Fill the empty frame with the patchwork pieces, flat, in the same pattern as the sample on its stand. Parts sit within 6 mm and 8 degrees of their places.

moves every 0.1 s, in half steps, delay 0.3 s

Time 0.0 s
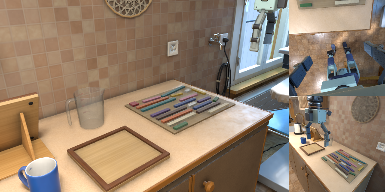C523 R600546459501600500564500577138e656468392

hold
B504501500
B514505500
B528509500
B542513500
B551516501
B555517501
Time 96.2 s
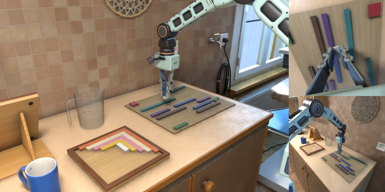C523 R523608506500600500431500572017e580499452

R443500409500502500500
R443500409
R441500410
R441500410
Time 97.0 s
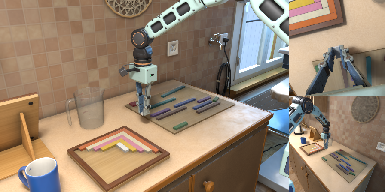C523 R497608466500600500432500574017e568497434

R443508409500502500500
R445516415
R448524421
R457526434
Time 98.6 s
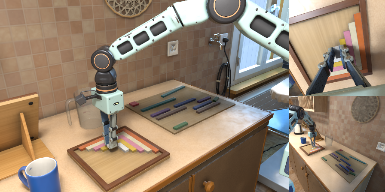C523 R471616425500600500435500576017e551510416

R502504509
hold
hold
R499500501500500500510
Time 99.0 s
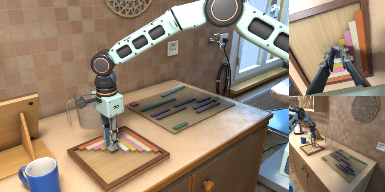C523 R471619426501600500435501576017e550512416

R499500501500500500508
hold
hold
R500498500
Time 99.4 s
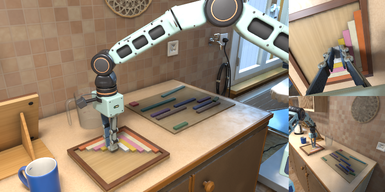C523 R471619426501600500435501576020e550512417

R503484503
R505468509
R514462531501500501500
R524466557501500501519
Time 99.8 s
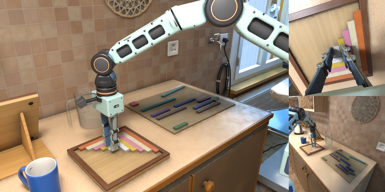C523 R471618426501600500435501576026e550512417

R534474580501502501500
R536484588501502501500
R533492591503502503500
R532498595
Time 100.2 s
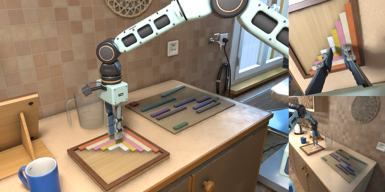C523 R475611435500600501435499576030e554507419

R530498597503500503500
R527500596503500503500
R524500599503502503500
R519500599503502503500
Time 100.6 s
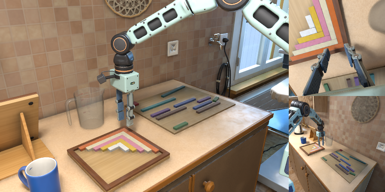C523 R482609455498600502436497577045e560503428

R514500600503500503500
R510500598503500503500
R506502599503502503500
R503504602503502503500
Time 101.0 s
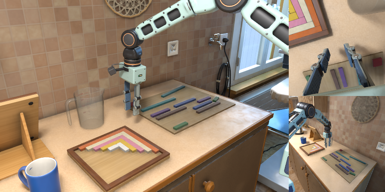C523 R487609477495600504436494577045e563505438

R499512600503502503500
R496518598504500504500
R495524588
R496524573503502503500
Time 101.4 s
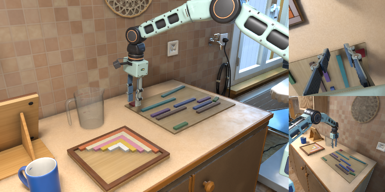C523 R488610498494600505437492577045e564513447

R496522555503502503500
R495516539
R496508520
hold
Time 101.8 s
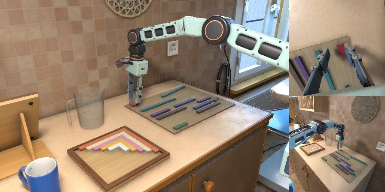C523 R488615516492599506438490578045e561531456

hold
hold
R500508503
R501518504503500500500
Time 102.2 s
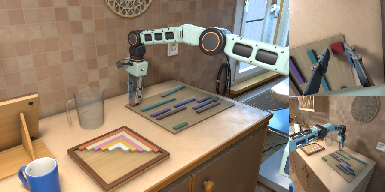C523 R487616520491599506438489578045e560540458

R501524501
R500520500
R499514501
R499508501
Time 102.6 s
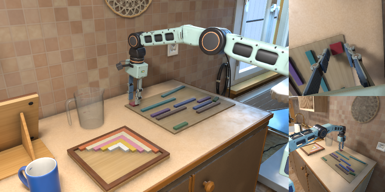C523 R487619520491599508438488578045e560540458

hold
hold
R500500500500500500487
hold
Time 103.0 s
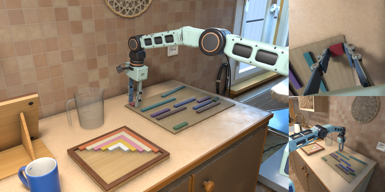C523 R487622520491599508438488578045e560541458

hold
hold
R500498500
R501482499500500500496
R500462494500502500500
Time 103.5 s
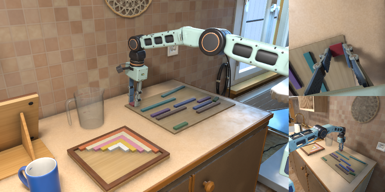C523 R487622520491599508438488578035e560541458

R497450473499512499500
R494450449496522498500
R491458430499530499500
R492470419499534499500
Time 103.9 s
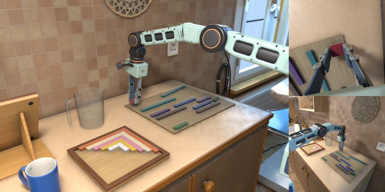C523 R487616519491599508439488579035e561538458

R492484416496536498500
R491494414496538498500
R491498414497538497500
R489498416499536499500e485468444
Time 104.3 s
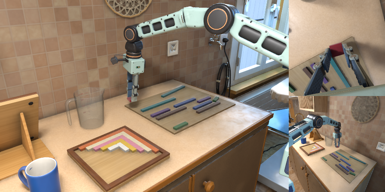C523 R485608504493599509459489591035e561522450

R490500417499536499500
R491500414497538500500
R491500414499538499500
R489500416499536499500
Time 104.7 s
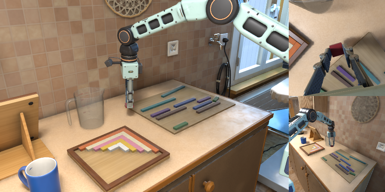C523 R483608485497600509486491599035e559512439

R489500416499536499500
R492500416499538499500
R492500416501538499500
R489500416501536499500
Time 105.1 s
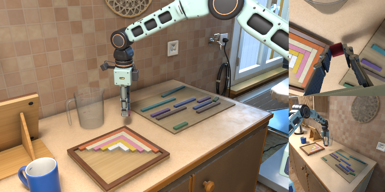C523 R481608467500600509514491599035e556507427

R490502417500536497500
R490506417500538500500
R490512417500538500500
R492518419501536499500
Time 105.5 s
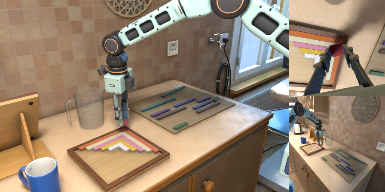C523 R479608448503600509541490591035e554505416

R491524424501532499500
R491524433503528500500
R496520450503522500500
R496514466500516500500
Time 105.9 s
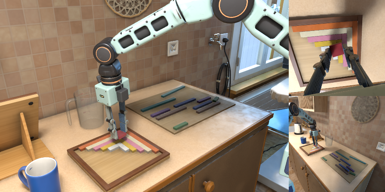C523 R477611431507599509565489576035e552506406

R497508481
hold
hold
hold
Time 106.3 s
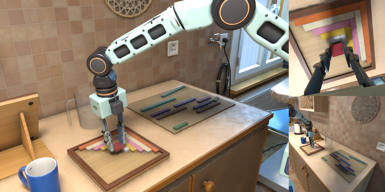C523 R476615421508599510575488565035e549509399

R501508501
R503516503501500499500
R503520503
R500518503
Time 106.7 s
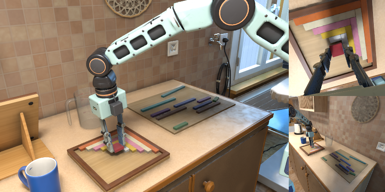C523 R476615421508599509575488565035e549509399

R500512506
R500504508
R500500506
hold
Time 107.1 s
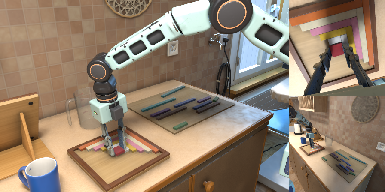C523 R476619422509599510575487565035e548511399

hold
R500500503501502501510
R500500503501500501508
hold
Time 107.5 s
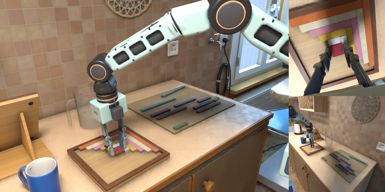C523 R476619422509599509575487565035e548512400

R500500500500500500500
R501490501
R504472504500502500500
R519462518500506500500
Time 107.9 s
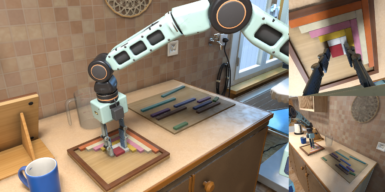C523 R476619423508599510575487565043e548511400

R540462539500514503500
R560470559500520503481
R573480569500524503500
R579490577500526503500
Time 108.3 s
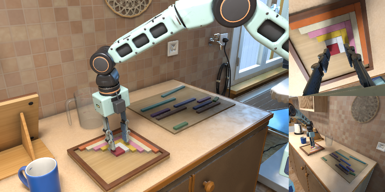C523 R479613425508599510577488562043e550508400

R579496577500526503500
R578498578500526503500
R579500579500526503500
R581500578499524501500
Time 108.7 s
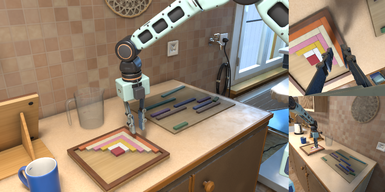C523 R495610441506599508588490547024e560496405

R582500580499526501500
R582500580500526503500e527482527
R579500577500526503500e524486527
R581500578499526501500e524490532
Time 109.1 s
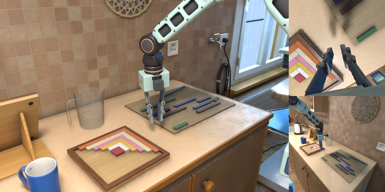C523 R513610458505600506595493529024e567489412

R579500579499526501500
R579500579500526503500
R579500577500526503500
R579500577499526501500
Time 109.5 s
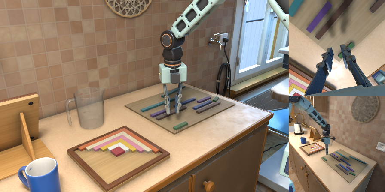C523 R530610475504600505599495510024e573486419

R579500577499526501500
R581500578500526503500
R579500577500526503500
R581500578499526501500
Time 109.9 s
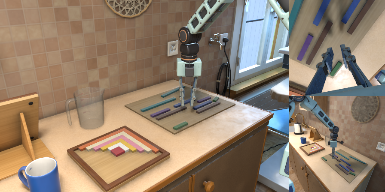C523 R548610492503600503599497490024e579485427

R578500578499526501500
R579504577499526501500
R579512577499526501500
R575520572499524501500
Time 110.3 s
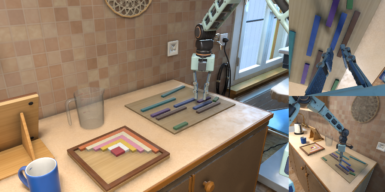C523 R565610509501600501595499470024e583487438

R566524565500520503500
R550524550501516501500
R536520535500512500500
R521514521
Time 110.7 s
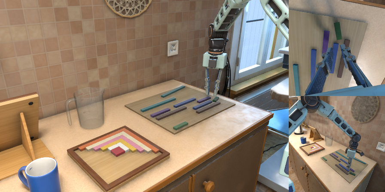C523 R582613525500600499588499453024e587494450

R508506509501502499500
hold
hold
hold
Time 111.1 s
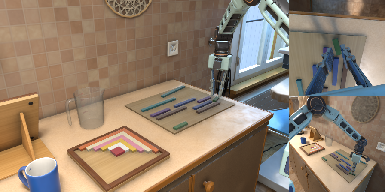C523 R589617531499600498585500447024e590499458

R500512500501500501500
R501522499
R501524499
R500518500501502499500
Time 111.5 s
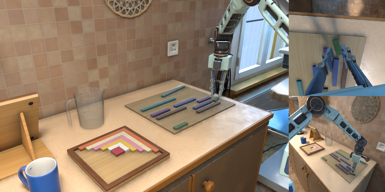C523 R589617531500600499584500446024e590499458

R500512500
R500506500
hold
hold
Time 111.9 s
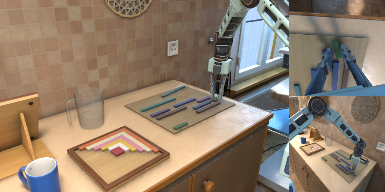C523 R589621531500600500584500446024e590501459

hold
R500500500500500500489
hold
hold
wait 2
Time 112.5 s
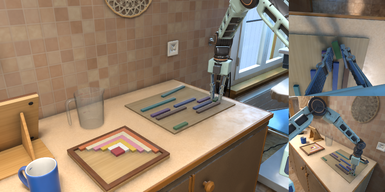C523 R589622531500600500584500446024e589501459

hold
R500490500
R499472499
R489456488
R473450470
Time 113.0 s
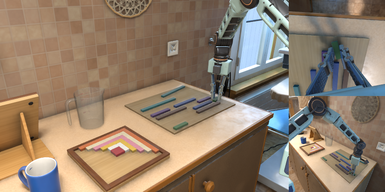C523 R589622531500600500584500446017e589501459

R456454451500502500500
R441466434500506500500
R432478427497506500500
R426490424497506500500
